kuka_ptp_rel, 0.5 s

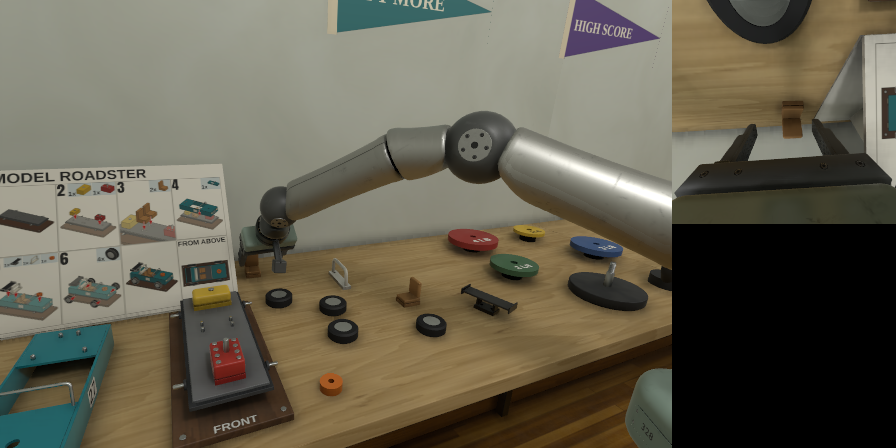R joints 28 65 11 53 -58 36 -108, 760 -403 892, 37 -57 -73, 84 54 0, 78. Torso joints 517. Base. Camera 504 402 1250, 10 -95 -31, -99 -11 3

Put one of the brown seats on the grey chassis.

PTP_REL {A1 0.78, A2 5.84, A3 1.49, A4 -8.39, A5 1.23, A6 1.26, A7 -4.25}
